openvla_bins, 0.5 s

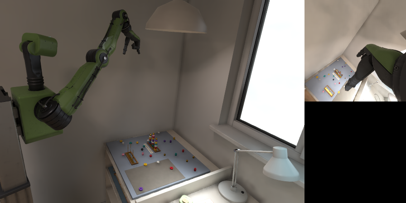R -129 -311 1164, -7 94 33, 72 -19 67, 72, tips 15 -12 123, 15 105 124, 6 44 75, -10 40 66. Base. Camera 1624, 7 -94 -33

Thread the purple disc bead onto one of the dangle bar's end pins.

130 129 130 127 128 129 190 128 128 128 128 128 128 128 128 128 128 128 128 217 128 128
